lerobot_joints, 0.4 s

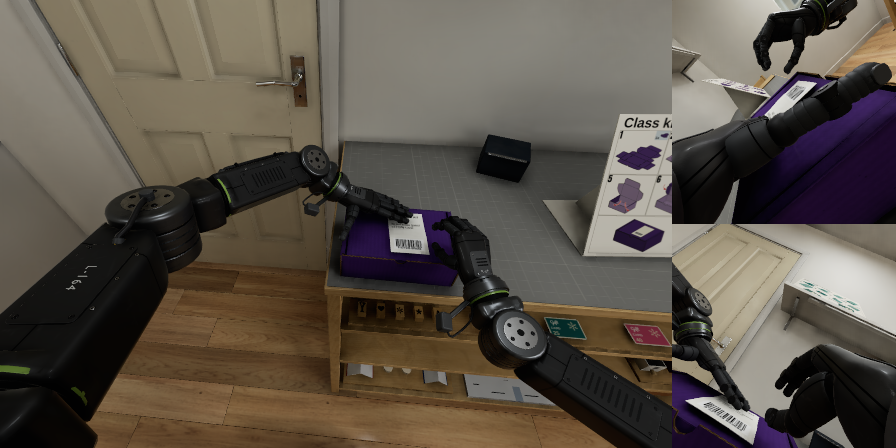R joints 15 54 -46 127 128 39 -75, 511 -143 120, 80 35 -49, 52 1 85, 22, tips 13 22 104, 18 57 105, 4 56 105, -10 57 102, -23 59 92. L joints 77 16 -91 53 132 -54 -74, 596 -20 41, 1 -23 -97, 2 97 -23, 81, tips 103 -2 27, 21 -122 79, 0 -132 82, -15 -125 78, -33 -104 70. Torso joints 679. Base. Head 6 46. Camera 132 8 530, 69 7 -72, 11 -99 0
{"right_j1.pos": 14.5, "right_j2.pos": 53.5, "right_j3.pos": -45.6, "right_j4.pos": 126.8, "right_j5.pos": 128.2, "right_j6.pos": 38.9, "right_j7.pos": -74.8, "right_grip.pos": 28, "right_thumb_x.pos": 12.6, "right_thumb_y.pos": 21.6, "right_thumb_z.pos": 104.1, "right_index_x.pos": 17.7, "right_index_y.pos": 56.5, "right_index_z.pos": 105.1, "right_middle_x.pos": 3.5, "right_middle_y.pos": 56.3, "right_middle_z.pos": 104.9, "right_ring_x.pos": -10.4, "right_ring_y.pos": 57.0, "right_ring_z.pos": 102.3, "right_little_x.pos": -23.4, "right_little_y.pos": 58.7, "right_little_z.pos": 92.0, "left_j1.pos": 77.2, "left_j2.pos": 16.0, "left_j3.pos": -91.4, "left_j4.pos": 53.1, "left_j5.pos": 132.0, "left_j6.pos": -54.2, "left_j7.pos": -74.3, "left_grip.pos": 100, "left_thumb_x.pos": 102.8, "left_thumb_y.pos": -1.8, "left_thumb_z.pos": 27.1, "left_index_x.pos": 21.0, "left_index_y.pos": -122.5, "left_index_z.pos": 79.1, "left_middle_x.pos": -0.1, "left_middle_y.pos": -131.6, "left_middle_z.pos": 82.3, "left_ring_x.pos": -14.8, "left_ring_y.pos": -124.8, "left_ring_z.pos": 78.2, "left_little_x.pos": -32.7, "left_little_y.pos": -104.5, "left_little_z.pos": 70.4, "t1.pos": 679.0, "forward.pos": 0.0, "left.pos": 0.0, "turn_left.pos": 0.0, "pan.pos": 6.0, "tilt.pos": 46.0}

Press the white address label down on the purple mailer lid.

{"right_j1.pos": 25.3, "right_j2.pos": 63.0, "right_j3.pos": -50.1, "right_j4.pos": 122.3, "right_j5.pos": 143.2, "right_j6.pos": 24.5, "right_j7.pos": -81.5, "right_grip.pos": 27, "right_thumb_x.pos": 12.9, "right_thumb_y.pos": 21.8, "right_thumb_z.pos": 104.1, "right_index_x.pos": 17.7, "right_index_y.pos": 56.0, "right_index_z.pos": 105.1, "right_middle_x.pos": 3.5, "right_middle_y.pos": 56.4, "right_middle_z.pos": 104.8, "right_ring_x.pos": -10.4, "right_ring_y.pos": 56.5, "right_ring_z.pos": 102.3, "right_little_x.pos": -23.4, "right_little_y.pos": 58.8, "right_little_z.pos": 92.1, "left_j1.pos": 77.7, "left_j2.pos": 15.6, "left_j3.pos": -92.4, "left_j4.pos": 52.9, "left_j5.pos": 131.2, "left_j6.pos": -54.0, "left_j7.pos": -72.9, "left_grip.pos": 100, "left_thumb_x.pos": 102.3, "left_thumb_y.pos": -0.4, "left_thumb_z.pos": 26.5, "left_index_x.pos": 25.9, "left_index_y.pos": -126.3, "left_index_z.pos": 73.4, "left_middle_x.pos": 12.7, "left_middle_y.pos": -120.7, "left_middle_z.pos": 93.1, "left_ring_x.pos": -14.1, "left_ring_y.pos": -121.9, "left_ring_z.pos": 81.2, "left_little_x.pos": -32.9, "left_little_y.pos": -105.3, "left_little_z.pos": 69.3, "t1.pos": 678.7, "forward.pos": 0.1, "left.pos": -0.1, "turn_left.pos": 0.0, "pan.pos": 6.0, "tilt.pos": 46.0}
